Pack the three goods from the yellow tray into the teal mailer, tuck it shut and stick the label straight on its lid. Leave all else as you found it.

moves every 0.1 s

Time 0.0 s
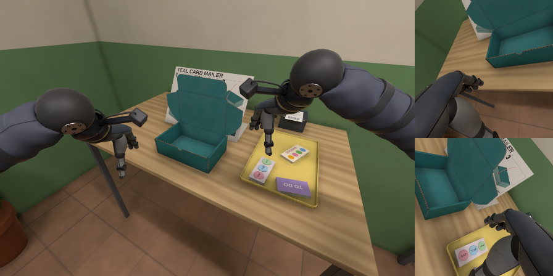C535 R537568342500600500490500600096t515488623i521606624m504606625r487607622l472604602e610552296 L445580334500600500509500400096t515512623i521394624m504394625r487393622l472396602e378559276 E494535

hold
R500498500 L500498500
R500494500e500494500 L500494500e500494500
R500489500e500488500 L500489500e500488500
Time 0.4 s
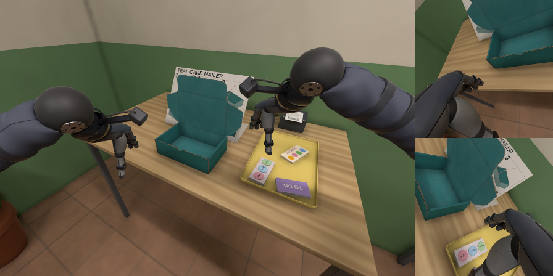C535 R537568342500600500490500600096t515488623i521606624m504606625r487607622l472604602e610552296 L445580334500600500509500400096t515512623i521394624m504394625r487393622l472396602e378560276 E494535

R500484499e500483500 L500483499e500483500
R500479499e500480500 L500479499e500479500
R500475500e500477500 L500475500e500477501
R500474500e499477501 L500474500e501477501
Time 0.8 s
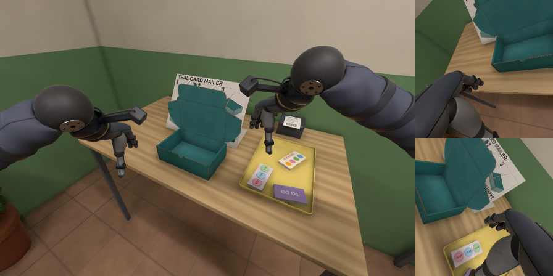C535 R537567342500600500490500600096t515488623i521606624m504606625r487607622l472604602e610553296 L445579334500600500509500400096t515512623i521394624m504394625r487393622l472396602e378560276 E494535

R500476500e499478501 L500475500e501477501
R500478500e500478500 L500478500e500478500
R500477500e500477500 L500478500e500478500
R500477500e500478500 L500478500e500478500
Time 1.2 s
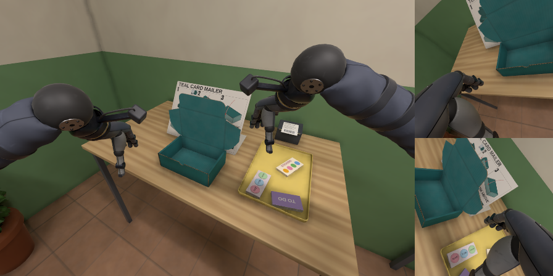C535 R537567342500600500491500600096t515488623i521606624m504606625r487607622l472604602e610552296 L445579334500600500509500400096t515512623i521394624m504394625r487393622l472396602e379560277 E494535

R500480500e500480500 L500480500e500479500
R500481500e500480500 L500481500e500480500
R500478500e500478500 L500478500e500479500
R500478499e500478500 L500477500e500478500
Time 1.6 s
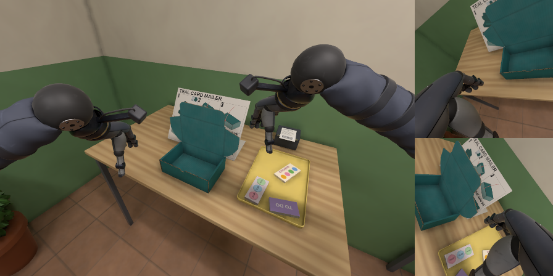C535 R537567342500600500490500600096t515488623i521606624m504606625r487607622l472604602e610553296 L445579334500600500509500400096t515512623i521394624m504394625r487393622l472396602e379560277 E494535

R500478499e500478500 L500478500e500478500
R500478500e500478500 L500479500e500478500
R500478500e500477500 L500478500e500478500
R500478500e500477500 L500477499e500478500
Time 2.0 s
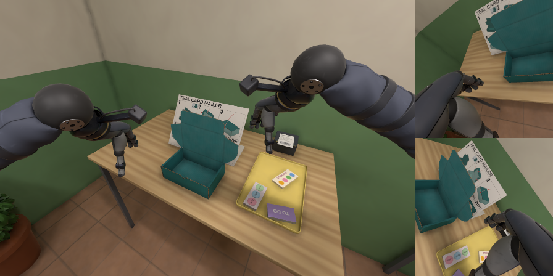C535 R537567342500600500490500600096t515488623i521606624m504606625r487607622l472604602e610553296 L445579334500600500509500400096t515512623i521394624m504394625r487393622l472396602e379560277 E494535

R500478500e500478500 L500478499e500478500
R500481500e501480499 L500481500e499478500
R500486500e501484499 L500486500e499483500
R500492500e501489499 L500492500e499489500
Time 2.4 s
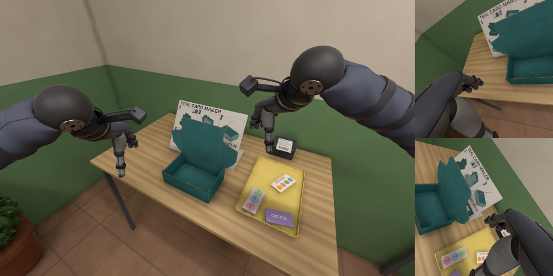C535 R537567342500600500490500600096t515488623i521606624m504606625r487607622l472604602e610552296 L445579334500600500509500400096t515512623i521394624m504394625r487393622l472396602e378559277 E494535

R500497500e500495500 Le499496500
hold
hold
hold
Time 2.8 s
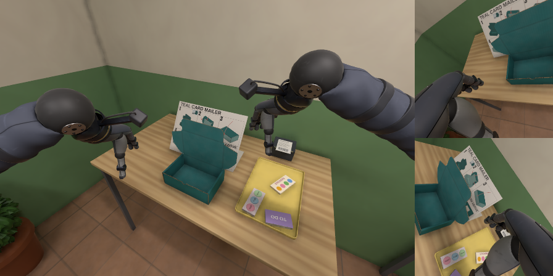C535 R537569342500600500490500600096t515488623i521606624m504606625r487607622l472604602e610552296 L445581334500600500509500400096t515512623i521394624m504394625r487393622l472396602e378559276 E494535

B502500503
B507500510
B514500520
B520501530
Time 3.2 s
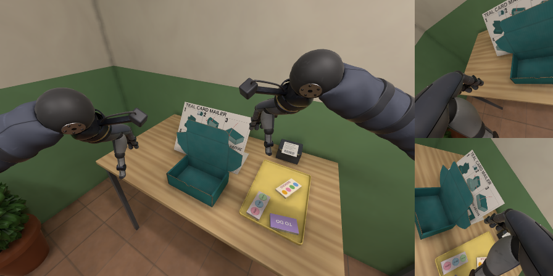C535 R537568342500600500490500600096t515488623i521606624m504606625r487607622l472604602e611552294 L445580335500600500509500400096t515512623i521394624m504394625r487393622l472396602e379559278 E494535

R498501503 L498501503 B526501540
R497500502 B531501547
L498500500 B537502553
B541502561
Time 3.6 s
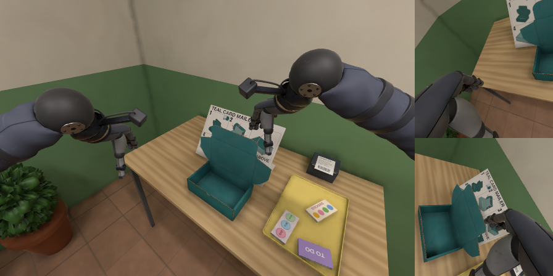C535 R536568342500600500490500600096t515488623i521606624m504606625r487607622l472604602e612552291 L445580334500600500509500400096t515512623i521394624m504394625r487393622l472396602e380559277 E494535

B545503566
B548503572
L498500500 B551504575
R498500500 B553504577
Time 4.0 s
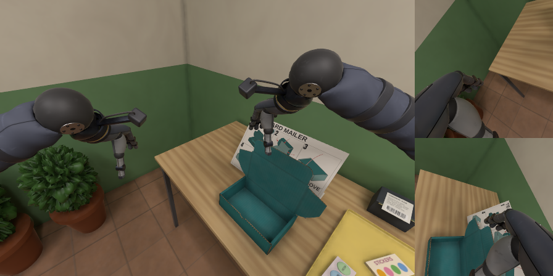C535 R536568342500600500490500600096t515488623i521606624m504606625r487607622l472604602e613552289 L444580334500600500509500400096t515512623i521394624m504394625r487393622l472396602e380559277 E494535

B554504578
B554504579
B553504579
B552504576
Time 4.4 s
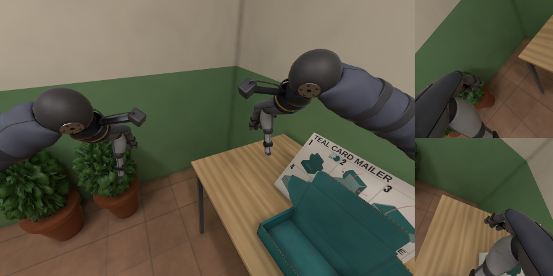C535 R536569342500600500490500600096t515488623i521606624m504606625r487607622l472604602e612552289 L445580334500600500509500400096t515512623i521394624m504394625r487393622l472396602e380559276 E494535

B550504573
B547504569
B543503563
B539503556
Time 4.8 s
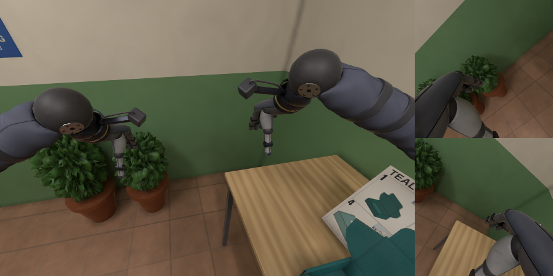C535 R536569342500600500490500600096t515488623i521606624m504606625r487607622l472604602e612552291 L445580334500600500509500400096t515512623i521394624m504394625r487393622l472396602e380559276 E494535

B535502550
R501499498 B529502542
L501500499 B523502533
B517501524
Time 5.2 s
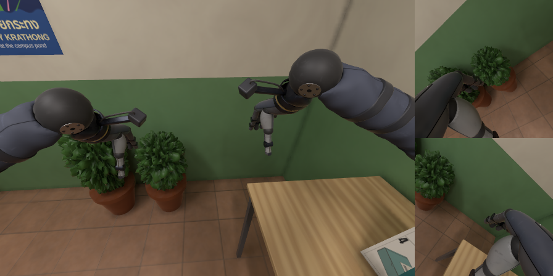C535 R536569342500600500490500600096t515488623i521606624m504606625r487607622l472604602e611552293 L445581334500600500509500400096t515512623i521394624m504394625r487393622l472396602e379559275 E494535

B511501515
R503499498 L503498499
B501501500
L501499498 B500501493
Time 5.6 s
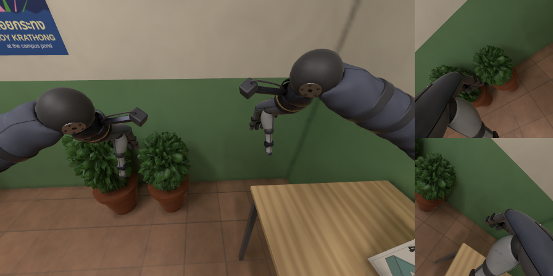C535 R537568342500600500490500600096t515488623i521606624m504606625r487607622l472604602e610552296 L445580334500600500509500400096t515512623i521394624m504394625r487393622l472396602e378559276 E494535

R500499499 B500501486
B499501478
R501500500 L501500501 B500501471
B500501464
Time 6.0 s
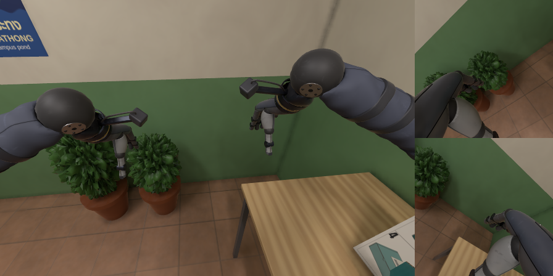C535 R537568342500600500490500600096t515488623i521606624m504606625r487607622l472604602e610552297 L445580334500600500509500400096t515512623i521394624m504394625r487393622l472396602e378559275 E494535

B500501457
B500501451
B500501446
R501500500 L501500500 B500501440
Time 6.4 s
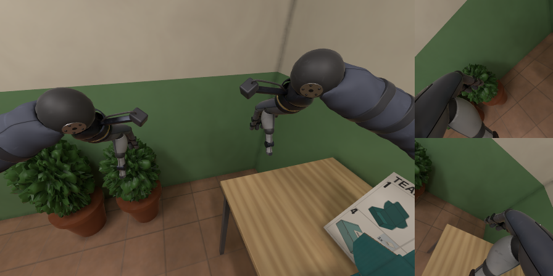C535 R537568342500600500490500600096t515488623i521606624m504606625r487607622l472604602e609552298 L445580334500600500509500400096t515512623i521394624m504394625r487393622l472396602e377559274 E494535

B500501436
B501501431
B501501428
B501501424
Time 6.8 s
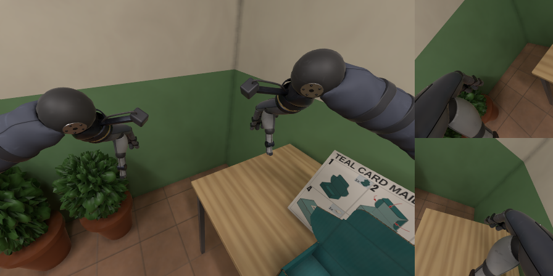C535 R537568342500600500490500600096t515488623i521606624m504606625r487607622l472604602e608552298 L445580334500600500509500400096t515512623i521394624m504394625r487393622l472396602e377559273 E494535

B501501421
L501499500 B501501419
R501500499 L501499500 B500501418
B501501417
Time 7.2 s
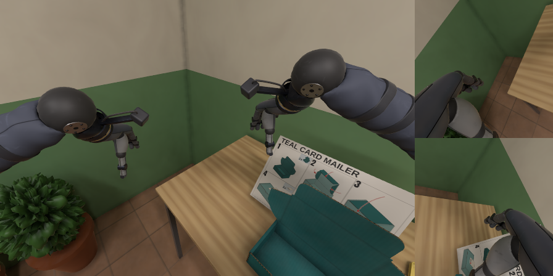C535 R537568342500600500490500600096t515488623i521606624m504606625r487607622l472604602e608552299 L446580335500600500509500400096t515512623i521394624m504394625r487393622l472396602e377559273 E494535

B501501417
B501501417
B501501418
B501501420
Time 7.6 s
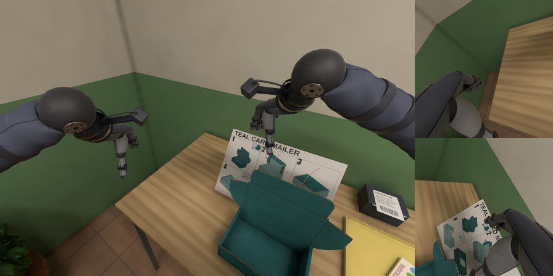C535 R537568342500600500490500600096t515488623i521606624m504606625r487607622l472604602e608552299 L446580335500600500509500400096t515512623i521394624m504394625r487393622l472396602e377559273 E494535

B501501421
B501502424
B501502428
B502502432
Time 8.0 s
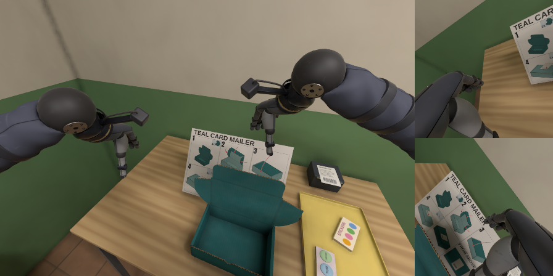C535 R537568342500600500490500600096t515488623i521606624m504606625r487607622l472604602e609552298 L445580335500600500509500400096t515512623i521394624m504394625r487393622l472396602e377559274 E494535

L499500499 B502502436
B501502440
B501502446
R499499499 B502502452
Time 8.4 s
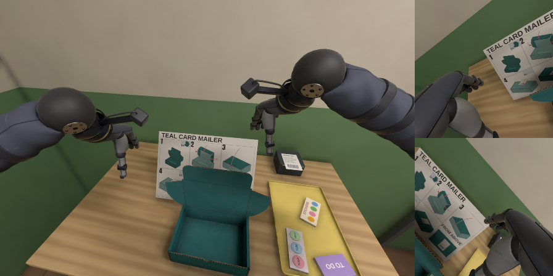C535 R537568342500600500490500600096t515488623i521606624m504606625r487607622l472604602e609552297 L445580335500600500509500400096t515512623i521394624m504394625r487393622l472396602e377559275 E494535

B502502457
L498500500 B501502463
B501502470
B502502477
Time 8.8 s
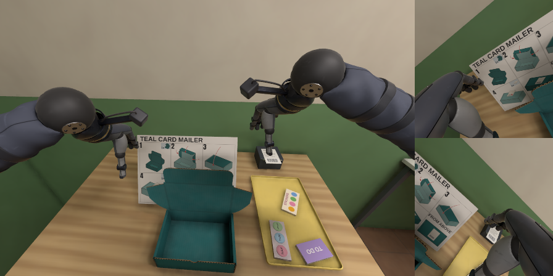C535 R537568342500600500490500600096t515488623i521606624m504606625r487607622l472604602e610552296 L445580334500600500509500400096t515512623i521394624m504394625r487393622l472396602e378559276 E494535

B502502484
R498500501 B501502490
hold
L499500499
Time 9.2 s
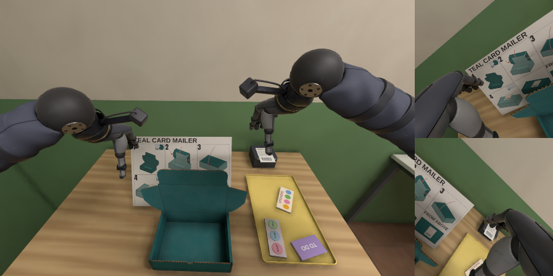C535 R537568342500600500490500600096t515488623i521606624m504606625r487607622l472604602e610552295 L445580334500600500509500400096t515512623i521394624m504394625r487393622l472396602e379559276 E494535

hold
hold
hold
B500500500 E500501
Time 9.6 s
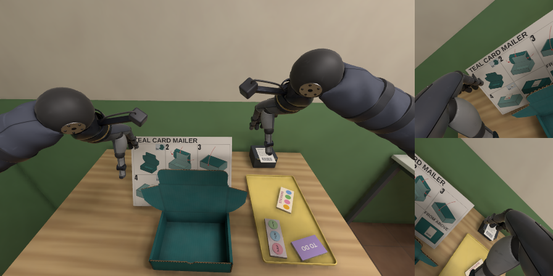C535 R537568342500600500490500600096t515488623i521606624m504606625r487607622l472604602e610552296 L445580334500600500509500400096t515512623i521394624m504394625r487393622l472396602e378559276 E494535

E494514
E482538
E470562
E466571
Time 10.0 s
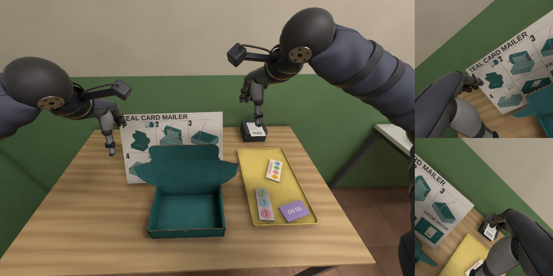C545 R527564346500600500482500598096t515488623i521606624m504606625r487607622l472604602e604548306 L436576331500600500518500402096t515512623i521394624m504394625r487393622l472396602e375555268 E490545

E473556
hold
hold
hold
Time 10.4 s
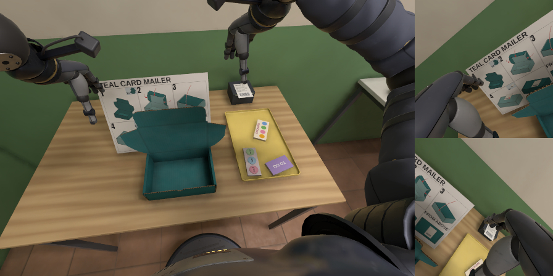C554 R518561350500600500475500597096t515488623i521606624m504606625r487607622l472604602e598544315 L429573328500600500525500403096t515512623i521394624m504394625r487393622l472396602e372552260 E485553

hold
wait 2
R502503501500499500500t500501500i500499500m500499500r500499500
R511520506500493500500t500503501r500496500l500497501
R522537511500487500500t500514503i500492502m500494500
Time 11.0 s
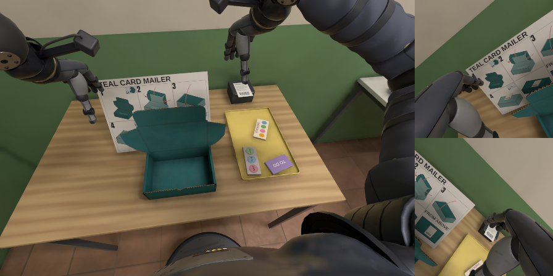C554 R520564351500600500471500596096t515489623i521604624m504606625r488605622l472603603e601547314 L429573328500600500525500403096t515512623i521394624m504394625r487393622l472396602e372552260 E485554

R528545513500485500500t500502501i500498501m500497500
R528547513500484501500
R526547513500484501500
R525546513500484500500l500501500
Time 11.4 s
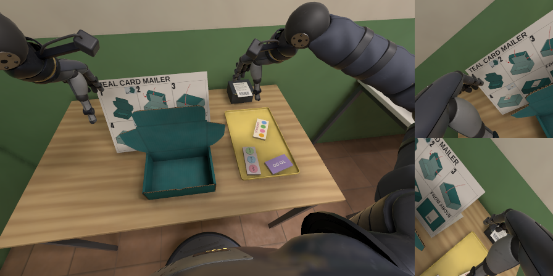C554 R531585357500600499449500586096t515492624i521602625m504602625r487603622l472601603e614556302 L428572328500600500525500403096t515512623i521394624m504394625r487393622l472396602e372552260 E485554

R526545514500484500500
R527546514501485500500
R527546514501485500500
R527546513500484500500l500499501e506504491
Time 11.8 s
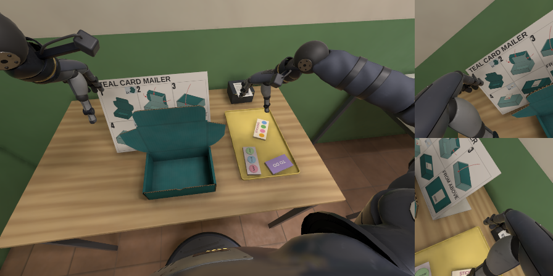C554 R543605363500600500430500571096t515491624i521602625m504603625r487603622l472602603e620561294 L429573328500600500525500403096t515512623i521394624m504394625r487393622l472396602e372552260 E485554

R526546513500484500500
R526545514501484500500
R526546514500484500500
R526546514500484500500
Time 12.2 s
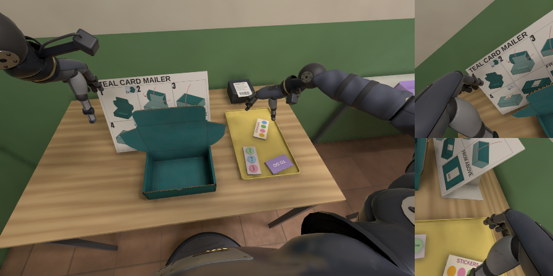C554 R555625369500600499415500552096t515491624i521602625m504603625r487603622l472601604e620564294 L429572328500600500525500403096t515512623i521394624m504394625r487393622l472396602e372552260 E485554

R526546513501484500500
R524543512501485500500
R515526507501490500500
hold
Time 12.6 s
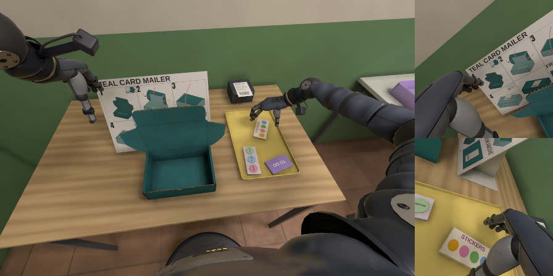C554 R564642373499600500406499534096t515491624i521602625m504603625r487603622l472601604e614572297 L429572328500600500525500403096t515512623i521394624m504394625r487393622l472396602e372551260 E485554

R500499500
hold
R499502500t500505500i500498500m500496500r500496500l500497502
R499513501t500506500i500490500m500490500r500490500
